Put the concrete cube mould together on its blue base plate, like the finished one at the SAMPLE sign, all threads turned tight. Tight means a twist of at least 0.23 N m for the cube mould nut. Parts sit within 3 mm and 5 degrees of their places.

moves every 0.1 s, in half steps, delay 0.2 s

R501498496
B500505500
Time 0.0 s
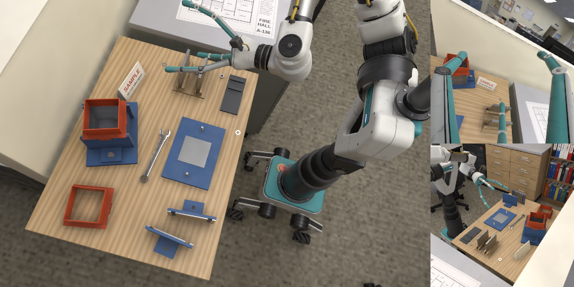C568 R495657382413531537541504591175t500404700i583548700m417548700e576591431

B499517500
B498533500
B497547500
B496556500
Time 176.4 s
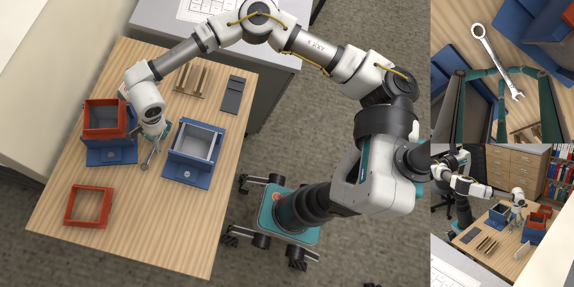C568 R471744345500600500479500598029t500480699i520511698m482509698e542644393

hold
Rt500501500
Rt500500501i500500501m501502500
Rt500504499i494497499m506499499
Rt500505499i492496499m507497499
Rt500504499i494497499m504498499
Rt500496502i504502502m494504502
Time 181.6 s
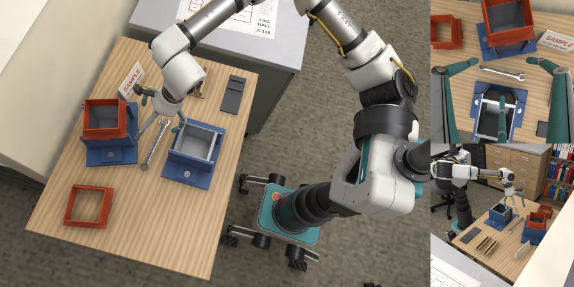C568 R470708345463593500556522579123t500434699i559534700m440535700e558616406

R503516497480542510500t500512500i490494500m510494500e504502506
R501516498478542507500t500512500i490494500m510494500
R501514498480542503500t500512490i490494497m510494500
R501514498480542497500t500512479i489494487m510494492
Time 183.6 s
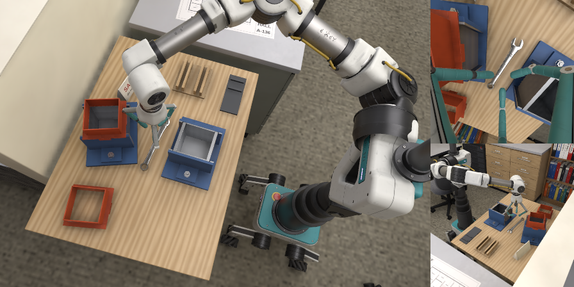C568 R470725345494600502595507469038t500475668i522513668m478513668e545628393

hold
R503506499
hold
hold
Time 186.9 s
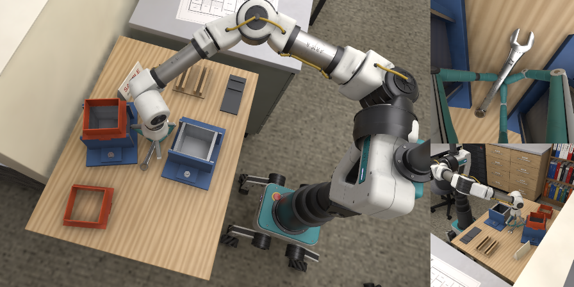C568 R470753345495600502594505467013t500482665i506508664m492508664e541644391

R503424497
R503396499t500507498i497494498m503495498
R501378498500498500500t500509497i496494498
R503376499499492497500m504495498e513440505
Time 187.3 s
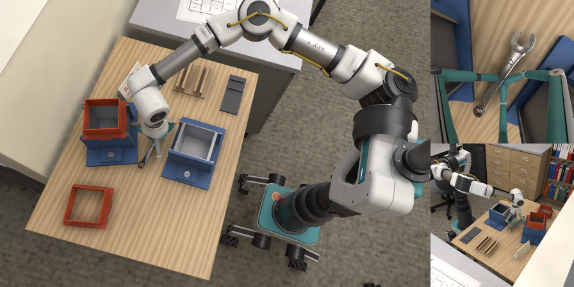C568 R470746345495600502594505467009t500484665i505507664m493507663e541641392

R503398499499478496500t500510495i495494497m505495497
R504424501501466492500
R508448503499456491500
R511456506499454491500
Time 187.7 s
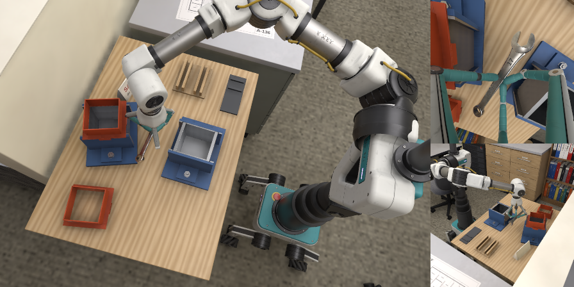C568 R471727345496600501597504474009t500485667i505506664m493506664e544630393

R514458509499452491500
R517460512499452491500
R521464514497452490500
R524468515497452490500
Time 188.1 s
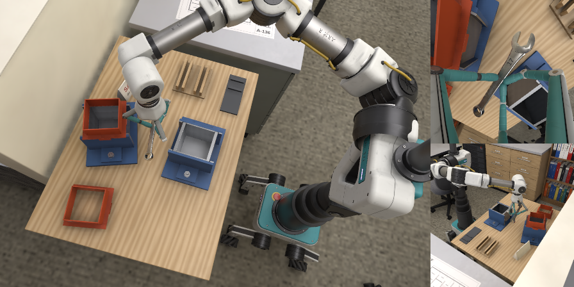C568 R473720347501600500600499501009t500485667i505506664m493506664e545628394

R526468518496454492500
R529472519496454492500
R529474519495454492500
R531478520495452492500
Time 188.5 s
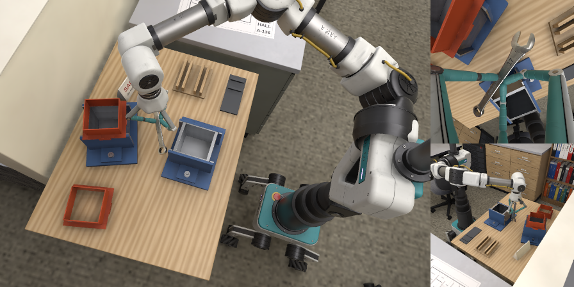C568 R477715350506600499596494528009t500485667i505506664m493506664e547627397

R530480522493452491500
R532482522493452491500
R532482522493454491500
R532484522492454493500e516498521
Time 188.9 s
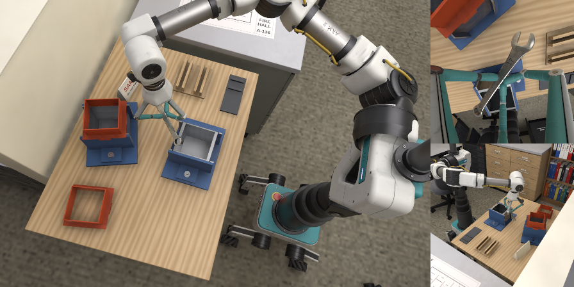C568 R482711354511599498584492554009t500485667i505506664m493506664e549627400

R532486522492454493500e516500521
R534488523492452493500
R534490523490454492500
R534492523490454492500
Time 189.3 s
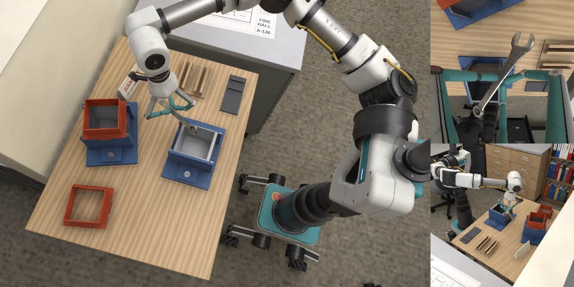C568 R488709358516599497566492575009t500485667i505506664m493506664e552627404

R536492524488454491500
R534494523488454493500
R534494525488454493500
R534496523488454493500
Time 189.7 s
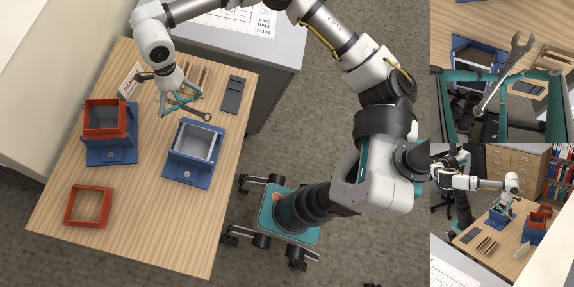C568 R494708362521598496542494590009t500485667i505506664m493506664e555628408

R534496523488454493500
R534498523486454493500
R534500525485454495500
R534502525485454495500e520512522
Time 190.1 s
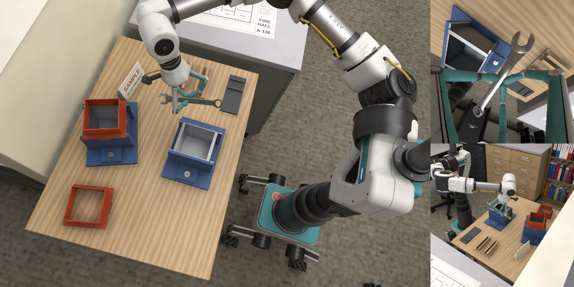C568 R499708366526596495516501599009t500485667i505506664m493506664e558630412

R534502523485454495500e517510519
R534502523483456494500e517512519
R535504521483456494500
R534506523483456494500
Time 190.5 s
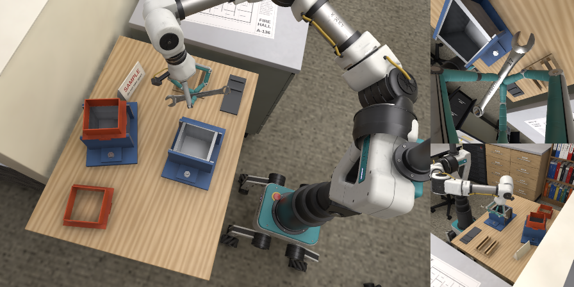C568 R505708371531595494489510599009t500485667i505506664m493506664e562632416

R534508523483456494500
R532508522481456493500
R532510522481456495500
R532512522481456495500
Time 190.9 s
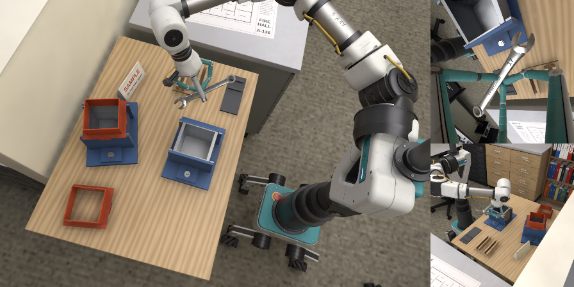C568 R511710375536593493465520591009t500485667i505506664m493506664e565634420

R533516520481456495500
R531520520479458494500
R527522518479458494500
R526526518478458496500e509518510
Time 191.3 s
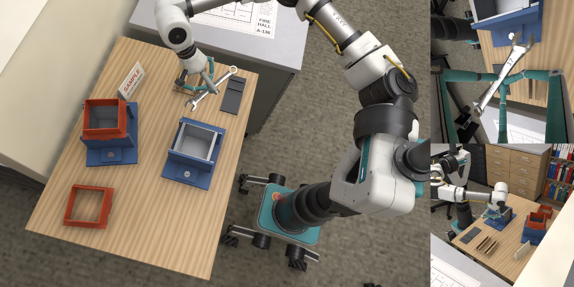C568 R517713379540591492444532576009t500485667i505506664m493506664e568638423

R521530514478458496500e506520506
R517530511478460496500
R511522506484472496500
hold
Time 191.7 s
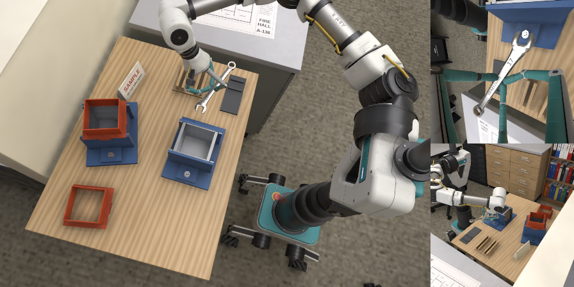C568 R521717382545589490428542555009t500485667i505506664m493506664e570641425

R503500499
hold
hold
hold
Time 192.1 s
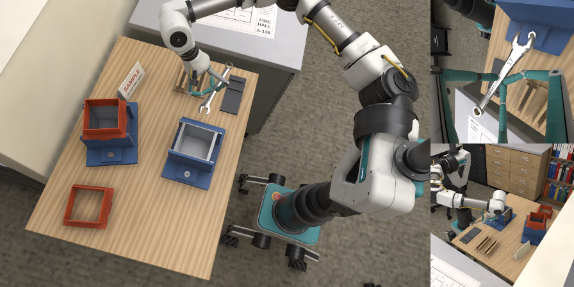C568 R522720383547588490424546546009t500485667i505506664m493506664e570643425

R501530498497494501500
R501562498496490501500
R503590499496490501500
R501594498
R501580496
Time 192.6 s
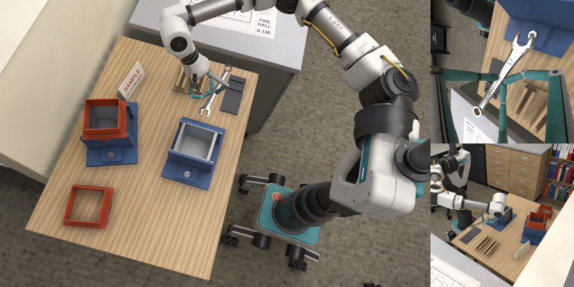C568 R522726383547588490423547543009t500485667i505506664m493506664e569646425

R501562496
R501536498
R503516499
hold
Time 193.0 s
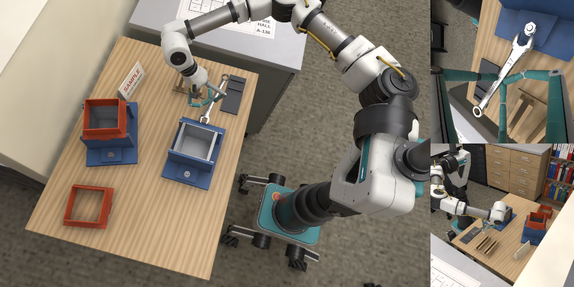C568 R522740383547587490422547541009t500485667i505506664m493506664e568653424

hold
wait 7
R501500496498500499500
R500504494496500499500
R498506493494502500500
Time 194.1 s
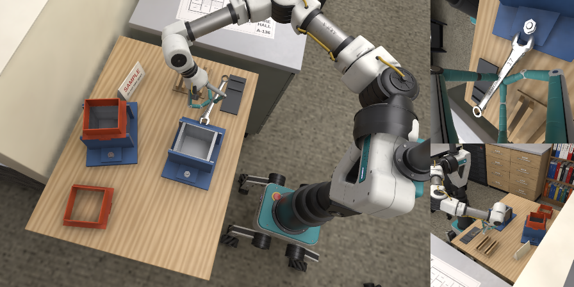C568 R522741383547588490422547541009t500485667i505506664m493506664e568654424

R497506490
R498502487
R499500485
R500498483
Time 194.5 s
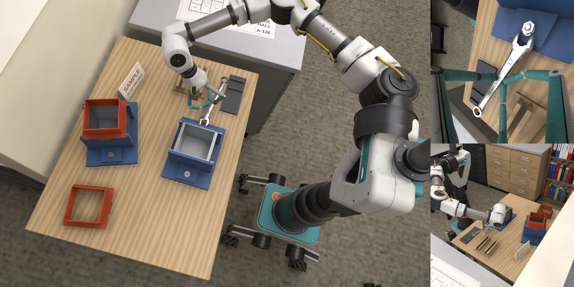C568 R522742382547587487422548541009t500485667i505506664m493506664e568655424

R500500483e488498491
R500500483
R498500482
R498498482
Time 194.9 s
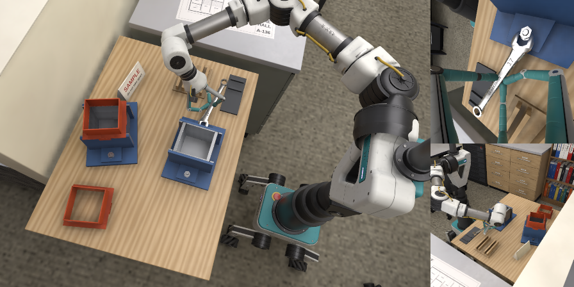C568 R521743380547587487422548541009t500485667i505506664m493506664e567656423

R498498487
hold
hold
R501496496
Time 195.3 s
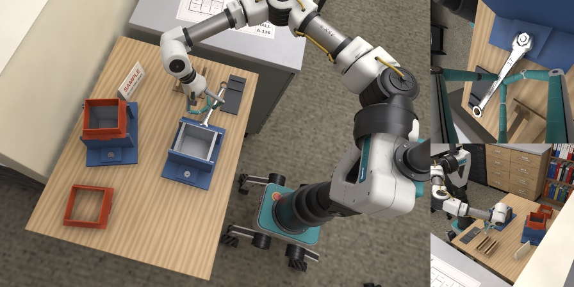C568 R521743377547587487422548541009t500485667i505506664m493506664e565655422

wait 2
R503496497500502500500
R506496494500508500500
R511496493500514500500
R513496492500518500500
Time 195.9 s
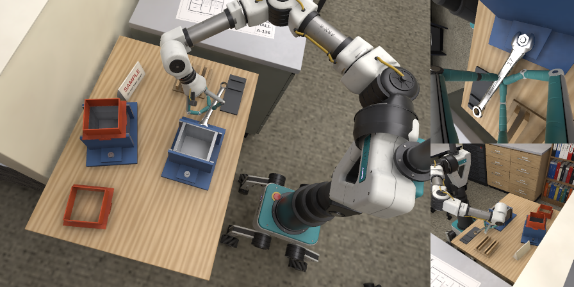C568 R521743377547587487422548541009t500485667i505506664m493506664e566655422

R514496490500520500500
R514498490500520500500
R515498488500520500500
R515498488500520500500
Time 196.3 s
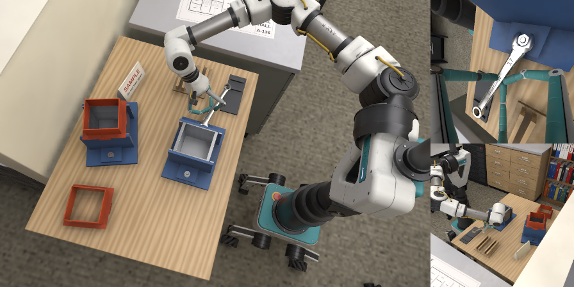C568 R523743376545587482427548549009t500485667i505506664m493506663e568656424

R515498488501520498500
R515498488501520498500
R516498486500520500500
R513496488500522500500
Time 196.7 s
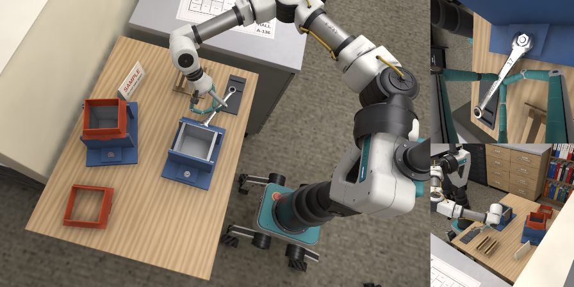C568 R525743374543587476434549558009t500485667i505506664m493506663e573657427

R514496486500520500500
R514496486500520500500
R514498486500520500500
R514498484500520500500
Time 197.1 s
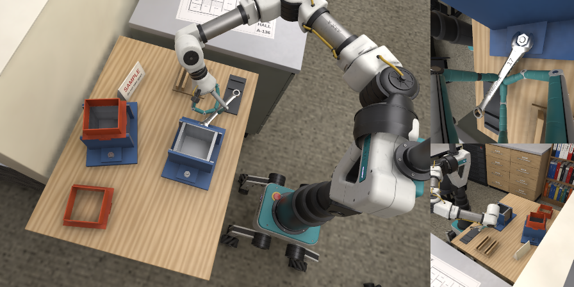C568 R527743373540587471441549564009t500485667i504507664m494507663e576657429

R514498486500520500500
R512498483502520501500
R512496483502520501500
R512498483502520501500
